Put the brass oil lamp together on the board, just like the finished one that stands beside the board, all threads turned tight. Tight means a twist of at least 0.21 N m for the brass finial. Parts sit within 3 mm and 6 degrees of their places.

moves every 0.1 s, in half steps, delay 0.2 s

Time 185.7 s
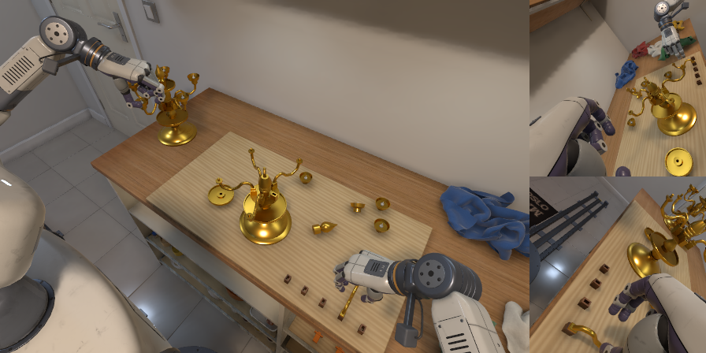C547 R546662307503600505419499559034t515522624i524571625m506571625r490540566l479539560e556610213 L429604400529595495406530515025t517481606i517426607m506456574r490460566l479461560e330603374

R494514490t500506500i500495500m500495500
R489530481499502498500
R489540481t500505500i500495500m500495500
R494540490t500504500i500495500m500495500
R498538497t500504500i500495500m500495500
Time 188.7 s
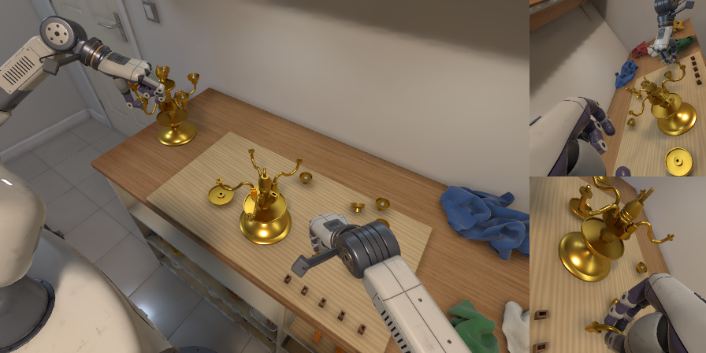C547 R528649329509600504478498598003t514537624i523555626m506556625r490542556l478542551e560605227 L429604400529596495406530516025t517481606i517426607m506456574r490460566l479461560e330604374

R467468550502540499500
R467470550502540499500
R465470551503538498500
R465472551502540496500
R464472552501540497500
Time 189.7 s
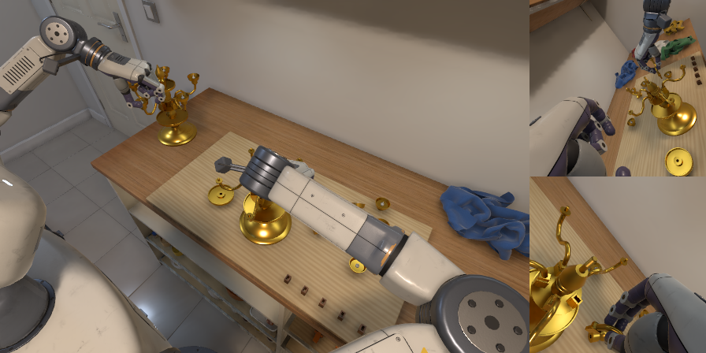C547 R511634355513599499546495589003t514537624i523555626m506556625r490542556l478542551e553589275 L429604400529596495406530516025t517481606i517426607m506456574r490460566l479461560e330604374

R480500526501520497500
R491508512
hold
R502502499500500500500
hold
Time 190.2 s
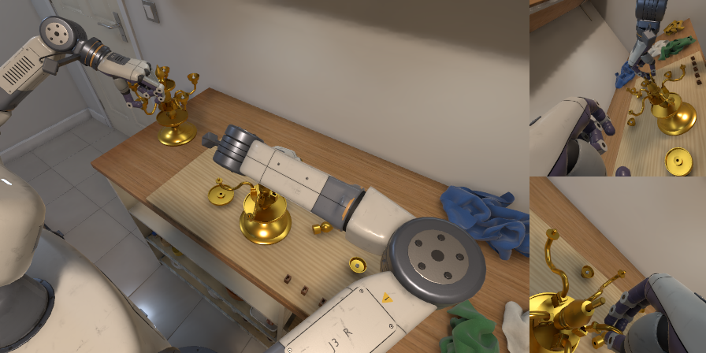C547 R507633361515599497559494581003t514537624i523555626m506556625r490542556l478542551e547586286 L429604400529596495406530516025t517481606i517426607m506456574r490460566l479461560e330604374

hold
hold
R498506504501500502500
R498510504499500503500
R498512504499500503500
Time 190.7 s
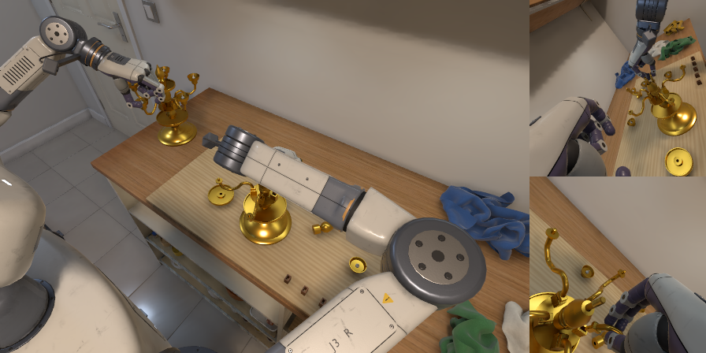C547 R507634361514599497559494581003t514537624i523555626m506556625r490542556l478542551e547587286 L429604400529595495406530516025t517481606i517426607m506456574r490460566l479461560e330604374

R499510503
R498508501t502511497i499494498m499494497r500501500
R500506500
R500504500
hold
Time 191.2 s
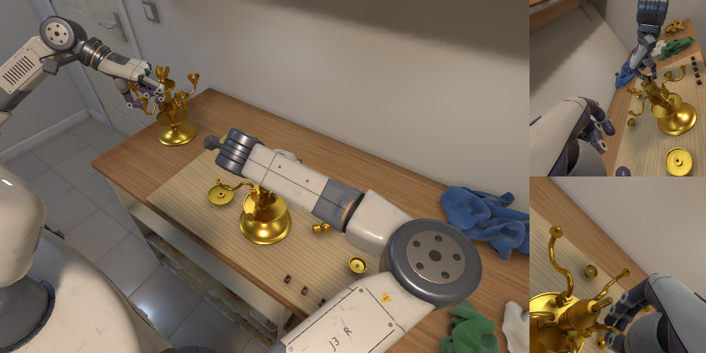C547 R506636362513599497559495581003t514537624i524555626m506555625r490543556l478542551e547588286 L429604400529595495406530516025t517481606i517426607m506456574r490460566l479461560e330604374

hold
R500500500
hold
hold
R499506498503498501500
R501514497504498502500
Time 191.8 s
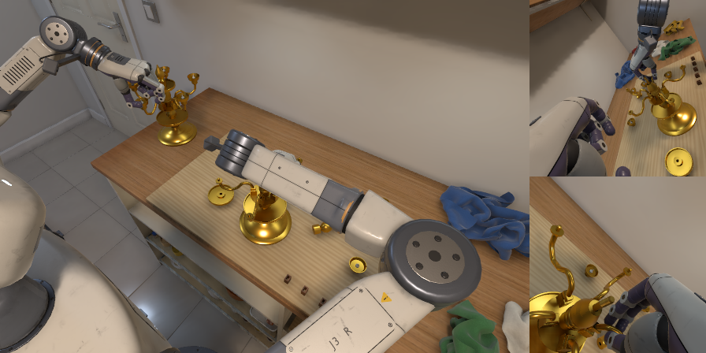C547 R506637362513599497559495581004t515537624i524555626m505555625r490543556l478542551e547588286 L429604400529595495406530516025t517481606i517426607m506456574r490460566l479461560e330604374

R501518497504496502500
R501514497504496502500
R501508497
hold
hold
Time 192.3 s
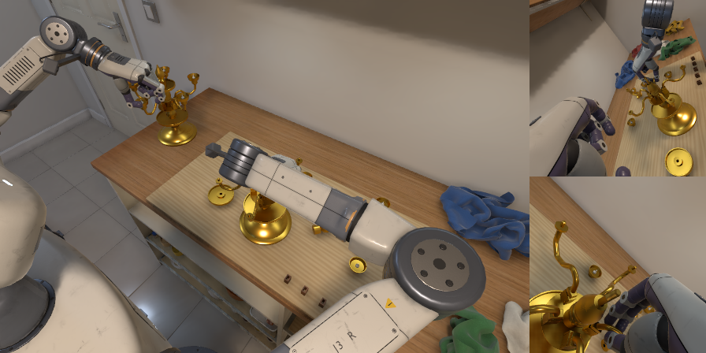C547 R507640361512599501557493582003t515537624i524555626m505555625r490543556l478542551e549591284 L429604400529595495406530516025t517481606i517426607m506456574r490460566l479461560e330604374

Rt501508498i499495498m500496498
Rt500503499i500498499m500499499
R500502500t500499500i500501500m500501500
Rt500497500i500503500m500503500
Rt500495500i500505500m500505500
Rt500493500i500509500m500507500r500499502l501498502
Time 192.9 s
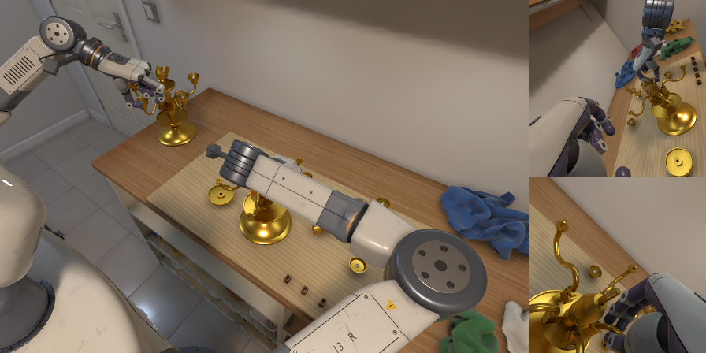C547 R507640361512599500557493582007t515535624i524557626m505557625r490543556l478542551e549591284 L429604400529595495406530516025t517481606i517426607m506456574r490460566l479461560e330604374

Rt500496500i500506500r500498506l500499503
Ri500502500m501503500r500499504l500498506
hold
Rr500500502l500500503
Rl501500502
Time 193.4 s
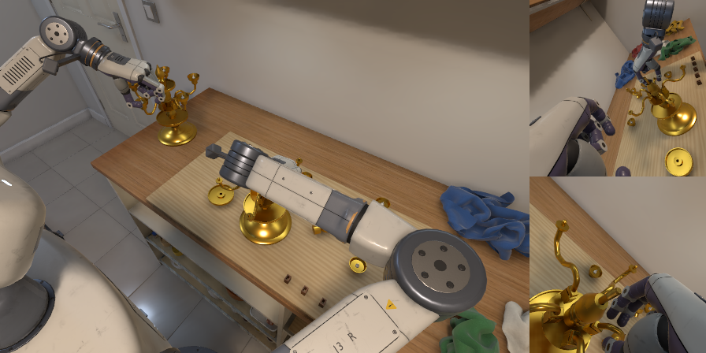C547 R507640361512599500557493582019t515530624i524564626m506564625r490541561l478539557e549591284 L429604400529595495406530516025t517481606i517426607m506456574r490460566l479461560e330604374

Rr500500502
Rr500500502
Rr500500502l500500501
Lt500500501i499499502
Rr500499501 Lt500504508i498492510
Rr500499501 Lt503514515i498481516
Lt499525515i500476513
Rr500500501 Lt499525507i501483505
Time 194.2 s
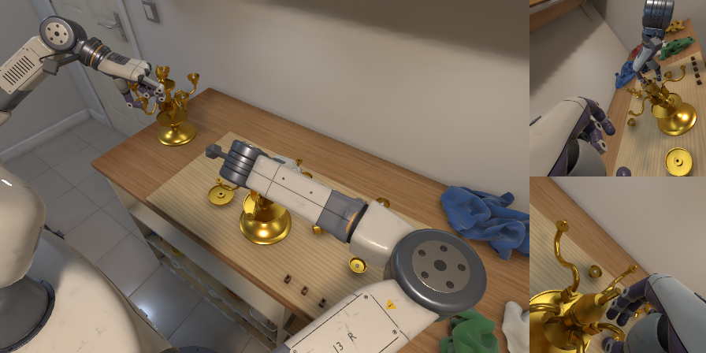C547 R507640361512599500557493582019t515530624i524564626m506564625r490540565l478539559e549591284 L429604400529595495406530516036t518487616i514415619m506456574r490460566l479461560e330604374

Lt499515501i501491500
Lt498506499i500495499
hold
Lt499501500
R498494501 L503506501t500501500
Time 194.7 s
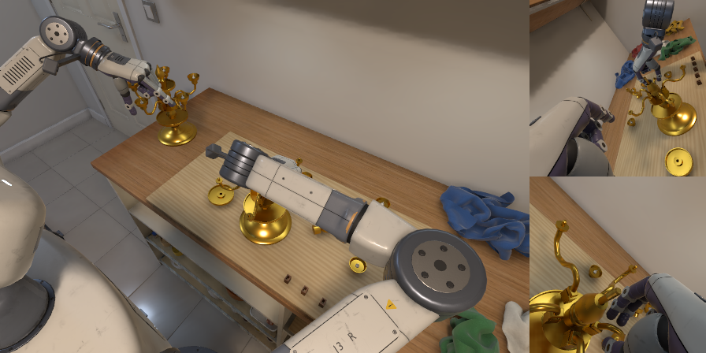C547 R507640361512599500557493582019t515530624i524564626m506564625r490540566l478539559e549591284 L429604400529595495406530516071t515511623i515394624m506456574r490460566l479461560e330604374

R496472500 L512522500499496503500
R500448496503498501500e499470487 L524542497500494507500
R511434479503488501500 L535564496501492509500
R527436460505478501500 L544580495502488511500
R544450446508468502500 L550590494500486512500
R554464438509464504500 L552592494501488513500e522504517
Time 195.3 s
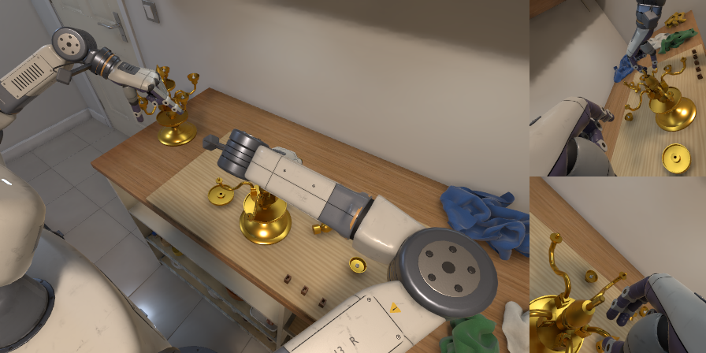C547 R507630359511599502552492585019t515530624i524564626m506564625r490540566l478539559e552586277 L434614400525597496404525511072t515512623i515394624m506456574r490460566l479461560e332605376

R555472437508462505500 L552594494501488513500e529502522
R555470437508462502500 L552592497503486512500
R554470438508462502500 L549592496502486511500
R554470438508462502500 L549592496500488512500
R555472437508462505500 L549592496500488512500
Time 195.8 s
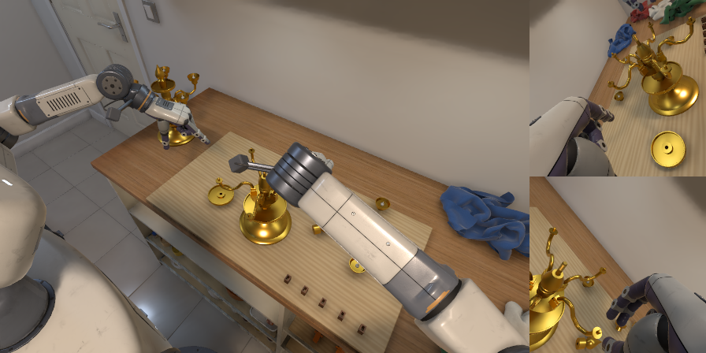C547 R521620343507599513523486596019t515530624i524564626m506564625r490540566l479539559e561593244 L447638399514599499401514499072t515512623i515394624m506456574r490460566l479461560e339607381

R557470436508462505500 L549592496501486513500
R558470437509462504500 L546586496502486511500e556512527
R555470437508460502500 L540576497502488511500e549508524
R555470437508460502500e479514433 L529556499501492506500
R554470438508462502500 L521536499500496504500
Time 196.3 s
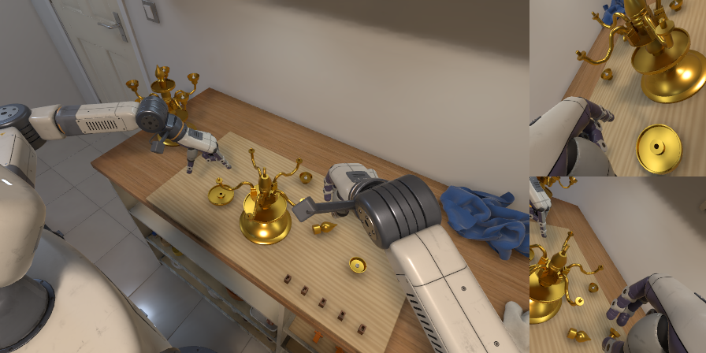C547 R534613328498598521491478597019t515530624i524564626m506564625r490540566l479539559e558601218 L459661398503600499401503488072t515512623i515394624m506456574r490460566l479461560e353610389

R551470441509464504500 L510516501501498502500
R545476447508466502500
R536482460505474501500
R524486474503482501500
R510494489
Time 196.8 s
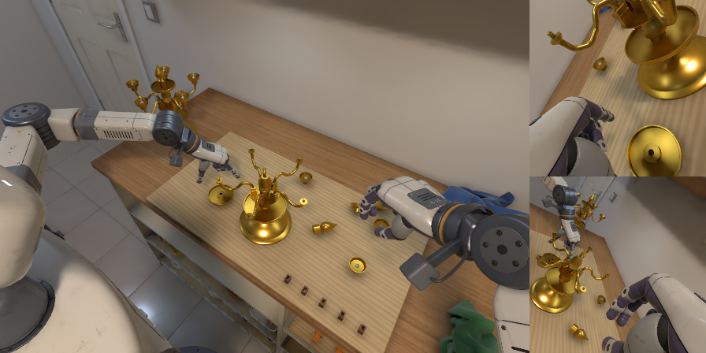C547 R548605312488595527461470587019t515530624i524564626m506564625r490540566l479539559e554604208 L462668397500600500401500485072t515512623i515394624m506456574r490460566l479461560e356611390

hold
hold
R500500500
Lt500498501i500502501
L502508492t500497501i500504501
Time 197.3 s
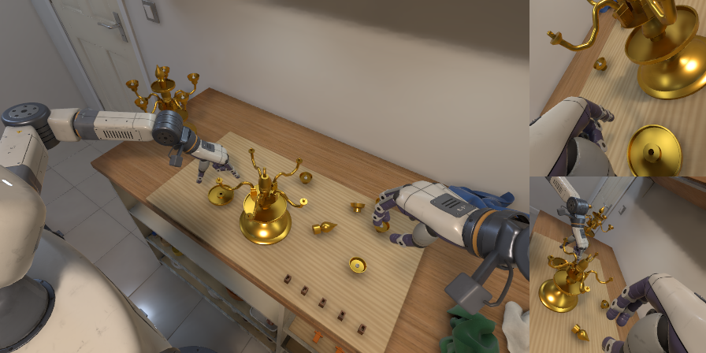C547 R549604311486595527457470585019t515530624i524564626m506564625r490540566l479539559e554604208 L462668398500600500401500485072t515512623i515394624m506456574r490460566l479461560e356611390

L502518480t500499500i500501500
L503528475t500498501i500501501
L502534476
L501536483
L501536490
L501532497
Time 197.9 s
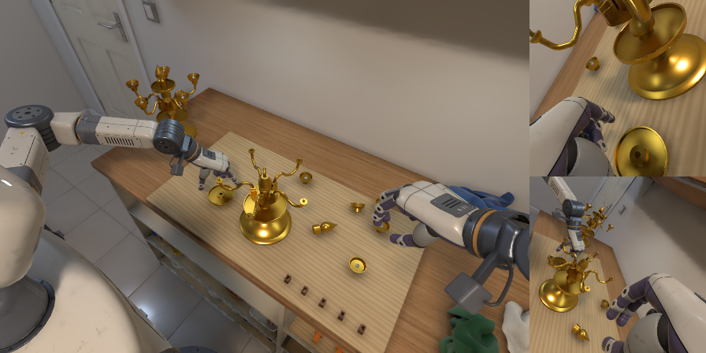C547 R549604310487595527457470585019t515530624i524564626m506564625r490540566l479539559e554604208 L463674393500600500401500485066t515509624i515398625m506456574r490460566l479461560e357614390

L500526500
L500518500
hold
hold
hold
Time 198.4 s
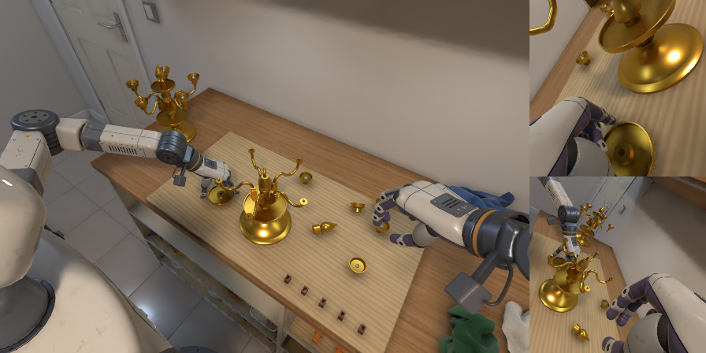C547 R549604311487595527457470585019t515530624i524564626m506564625r490540566l479539559e554604208 L463680392500600500401500485065t515508624i515400625m506456574r490460566l479461560e358617390

Lt500494500i500503500
Li500503500
Lt500495500
Lt500495500i500495499
Lt500495500
Lt500498500
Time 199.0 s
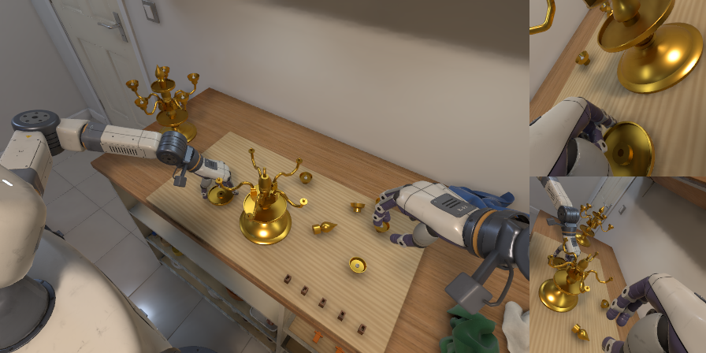C547 R549604311487595527457470585019t515530624i524564626m506564625r490540566l479539559e554604208 L463680392500600500401500485056t515501624i515403626m506456574r490460566l479461560e358617390

Lt500495501i500503501r500500499
Lt500488501i500511502m500500497r500500497l501499498
Lt500482501i500516503l501500497
Lm500500497r500500497l501500497
Lt500482500m500500497r500500497l500500497
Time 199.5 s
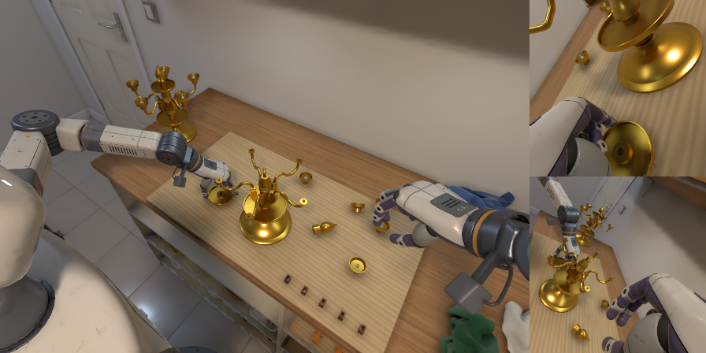C547 R549604311487595527457470585019t515530624i524564626m506564625r490540566l479539559e554604208 L463680392500600500401500485053t515499625i515405627m506456572r490460564l479461558e357616390

Lt501481500m500500497r500500497
Lm500500497r500500497l500500498
Lt501482500m500500497r500500497l501499498
hold
Lm500500497r500499498l500499498
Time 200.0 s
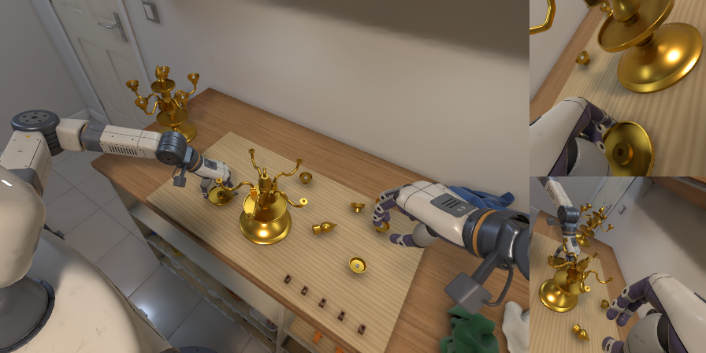C547 R549604311487595527457470585019t515530624i524564626m506564625r490540566l479539559e554604208 L463680392500600500401500485053t515498625i515405627m506456566r490460559l479460553e357616390

L500484500
L502460499
L510426497m500499498r499499499l500499499
L517404490t500487499i500508500
L521392485t500491498i501508498m500499499r500499499l500499499
Re499500498 L521398485t499501500i500483497m500501508r500501507l501502506e521458508
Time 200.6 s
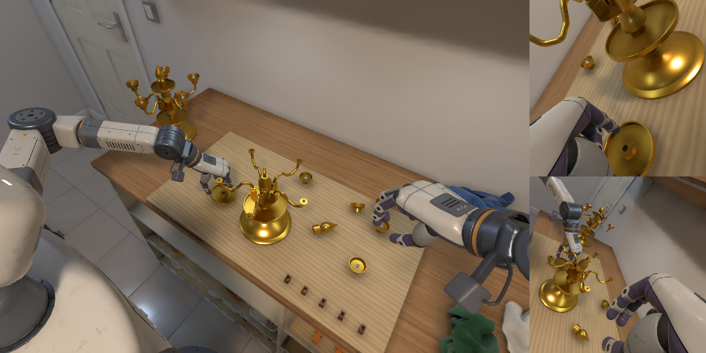C547 R549604311487595527457470585019t515530624i524564626m506564625r490540566l479539559e554604208 L464670392500600500401500485031t516482625i515417629m506456563r490459557l478459552e358612391

L514436492t499499500i499486497m500501512r500501510l501503508
Lt499499501i499491498r500501508l500502507
Lt500497500i500500499
L500500500t500496500i500504500
L500500500t500496500
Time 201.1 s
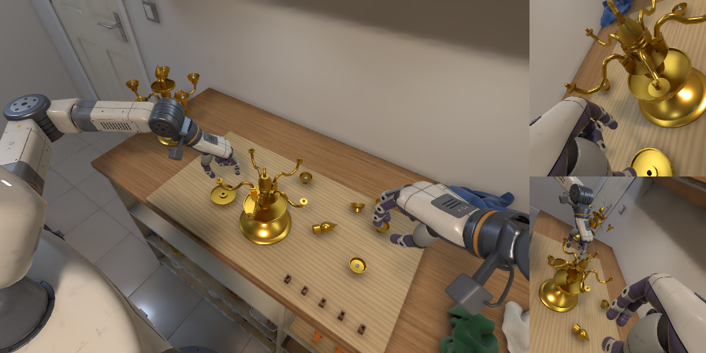C547 R549604310487595527457470585019t515530624i524564626m506564625r490540566l479539559e554604208 L467654389500600500401500485030t515478625i515408626m506456574r490460566l479461559e360607392

Li500504500
Lt500498500i500504500
Lt500497500i500504500
Lt500497500i500504500
Lt500497500i500504500
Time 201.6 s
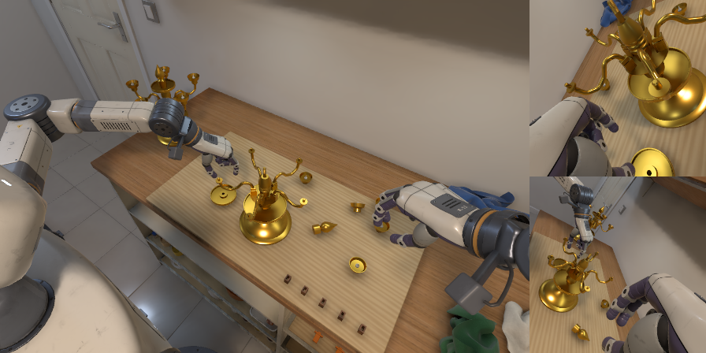C547 R549604310487595527457470585019t515530624i524564626m506564625r490540566l479539559e554604208 L467654389500600500401500485022t515473625i515415626m506456574r490460566l478461560e360607392

Lt500497500i500504500
Lt500497500i500505500
Lt499497500i500505500
Lt499496500i500505500
Lt500496500i500506500
Lt500496500i500506500
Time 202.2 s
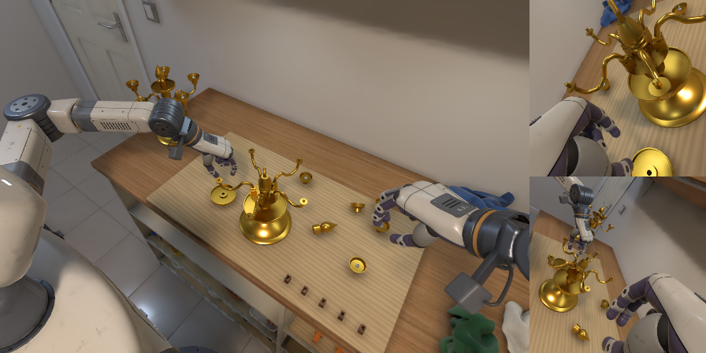C547 R549604311487595527457470585019t515530624i524564626m506564625r490540566l479539559e554604208 L467654389500600500401500485012t515467625i515423626m506456574r490460566l478461560e360607392

Lt500496500i500506500
Lt500496500i500506500
Lt500496500i500506500
Lt500495500i500506500
Li500506500
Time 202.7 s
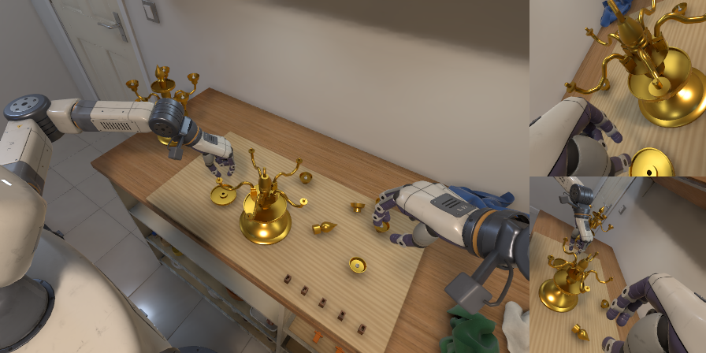C547 R549604311487595527457470585019t515530624i524564626m506564625r490540566l479539559e554604208 L467654389500600500401500485001t515461625i515432626m506456574r490460566l478461560e360607392

Li500507500
Li501507500
L499506503t500515500i500495500
L496522512t500525500i499481500
L491540524t500534500i499470500
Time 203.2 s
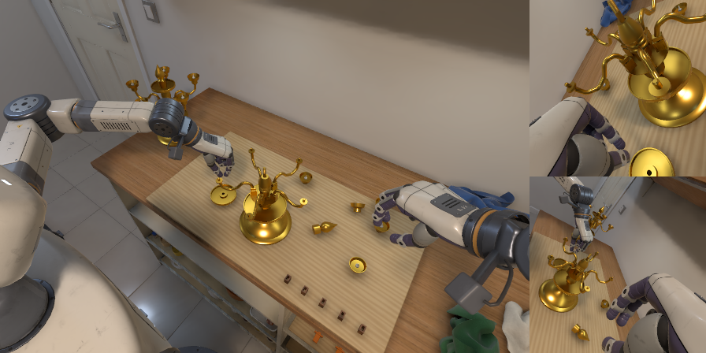C547 R549604311487595527457470585019t515530624i524564626m506564625r490540566l479539559e554604208 L467654389500600500401500485000t515460625i516440626m506456574r490460566l478461560e360607392

L487554533t500538499i500466499
L488556535t500529498i500475498
L490546529t500519497i500485497
L493530520i500494498
L496514509
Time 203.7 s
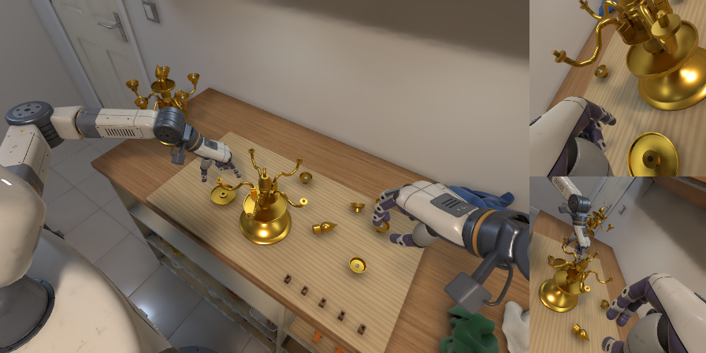C547 R549604311487595527457470585019t515530624i524564626m506564625r490540566l479539559e554604208 L464666397500600500401500485067t515509624i515397625m506456574r490460566l478461560e358612391

Lt500501500
L500500500
hold
hold
L502510487t500497501i500505502
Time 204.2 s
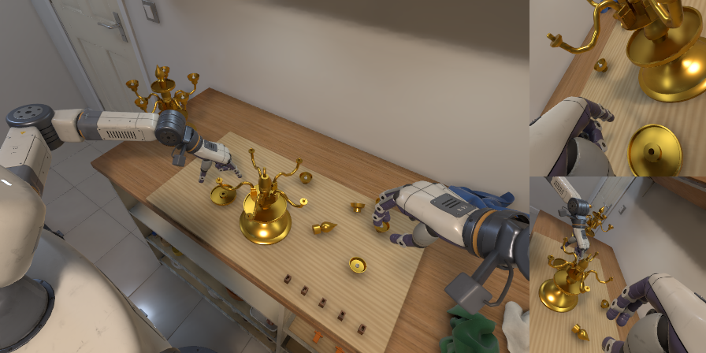C547 R549604311487595527457470585019t515530624i524564626m506564625r490540566l479539559e554604208 L464668398500600500401500485072t515513623i515394624m506456574r490460566l478461560e358613391

L503520477t500495502
L504530472
L504534476t500497501i500505501
L503538486t500494502i500509502m500500498r500500498l501499498
L500536493t500497501i500501500m500500499r499500500l501500500e503508501
